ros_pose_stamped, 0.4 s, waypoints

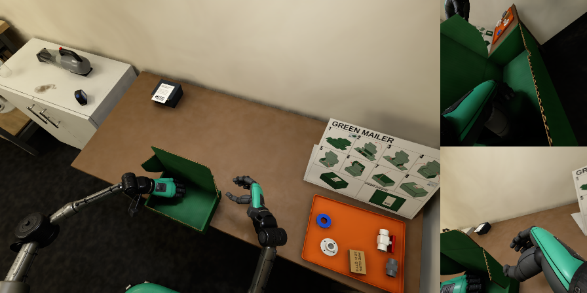R 654 -253 211, 17 85 -49, 98 -19 0, 39, tips 15 18 125, 21 72 126, 4 72 126, -13 74 122, -27 75 109. L 617 12 18, 21 4 -98, -23 97 -1, 62, tips 15 -9 124, 21 -86 125, 4 -86 125, -13 -86 122, -27 -88 109. Base. Camera 385 -350 1027, 44 20 -87, 30 -95 -7
right_pose: {position: {x: 0.6541, y: -0.2532, z: 0.2106}, orientation: {x: -0.667, y: -0.549, z: -0.390, w: 0.320}}
right_gripper: {position: 0.0389}
right_thumb: {thumb_x: 0.0154, thumb_y: 0.0181, thumb_z: 0.1250}
right_index: {index_x: 0.0206, index_y: 0.0720, index_z: 0.1256}
right_middle: {middle_x: 0.0038, middle_y: 0.0721, middle_z: 0.1258}
right_ring: {ring_x: -0.0127, ring_y: 0.0736, ring_z: 0.1220}
right_little: {little_x: -0.0271, little_y: 0.0753, little_z: 0.1093}
left_pose: {position: {x: 0.6173, y: 0.0121, z: 0.0183}, orientation: {x: -0.118, y: 0.987, z: 0.007, w: 0.107}}
left_gripper: {position: 0.0621}
left_thumb: {thumb_x: 0.0147, thumb_y: -0.0085, thumb_z: 0.1242}
left_index: {index_x: 0.0209, index_y: -0.0857, index_z: 0.1253}
left_middle: {middle_x: 0.0044, middle_y: -0.0856, middle_z: 0.1251}
left_ring: {ring_x: -0.0126, ring_y: -0.0864, ring_z: 0.1219}
left_little: {little_x: -0.0273, little_y: -0.0879, little_z: 0.1093}
base: {forward: 0.0000, left: 0.0000, turn_left: 0.000}

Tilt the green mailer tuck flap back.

right_pose: {position: {x: 0.6671, y: -0.2478, z: 0.2643}, orientation: {x: -0.668, y: -0.548, z: -0.389, w: 0.320}}
right_gripper: {position: 0.0277}
right_thumb: {thumb_x: 0.0154, thumb_y: 0.0265, thumb_z: 0.1232}
right_index: {index_x: 0.0206, index_y: 0.0667, index_z: 0.1244}
right_middle: {middle_x: 0.0039, middle_y: 0.0686, middle_z: 0.1250}
right_ring: {ring_x: -0.0127, ring_y: 0.0702, ring_z: 0.1220}
right_little: {little_x: -0.0272, little_y: 0.0735, little_z: 0.1093}
left_pose: {position: {x: 0.6178, y: 0.0137, z: 0.0084}, orientation: {x: -0.120, y: 0.987, z: 0.019, w: 0.103}}
left_gripper: {position: 0.0645}
left_thumb: {thumb_x: 0.0151, thumb_y: -0.0084, thumb_z: 0.1243}
left_index: {index_x: 0.0212, index_y: -0.0902, index_z: 0.1248}
left_middle: {middle_x: 0.0039, middle_y: -0.0858, middle_z: 0.1251}
left_ring: {ring_x: -0.0126, ring_y: -0.0865, ring_z: 0.1219}
left_little: {little_x: -0.0273, little_y: -0.0873, little_z: 0.1093}
base: {forward: 0.0000, left: -0.0001, turn_left: 0.000}
